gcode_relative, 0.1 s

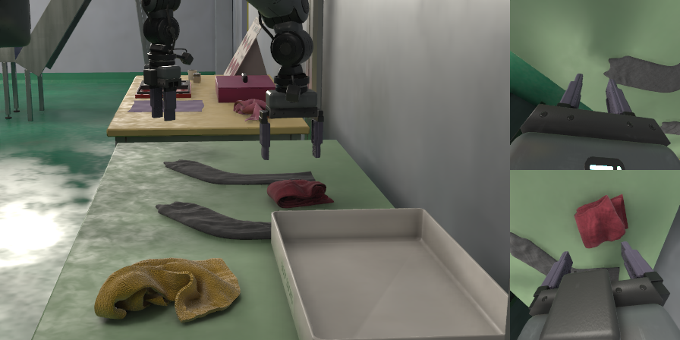R 568 -244 912, 0 0 -100, 99 -17 0, 94. L 420 237 917, 0 0 -100, 35 -94 0, 44. Base. Camera -27 -1698 1260, 33 91 -24, 94 -34 0

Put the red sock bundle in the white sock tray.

T1 G91 G1 X0.5 Y2.8 Z-5.7 A-0.2 B-0.6 C0.0 S93.7
